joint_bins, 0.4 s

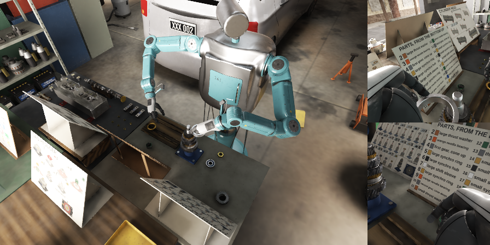R joints 34 80 -58 114 92 -24 14, 402 -280 131, -12 48 -87, 97 24 0, 40, tips 15 9 124, 15 85 126, 6 43 74. L joints 56 34 -47 109 71 -68 37, 459 33 270, -28 -47 -84, -86 52 0, 44, tips 15 -8 124, 15 -89 126, 6 -45 63. Torso joints 348. Base. Camera 1075 396 1105, -54 -40 -74, -56 83 -4

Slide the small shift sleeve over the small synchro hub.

128 128 128 128 127 128 129 105 128 128 128 128 128 128 128 128 128 138 99 115 121 105 124 150 76 128 128 128 128 128 128 128 128 128 128 128 128 128
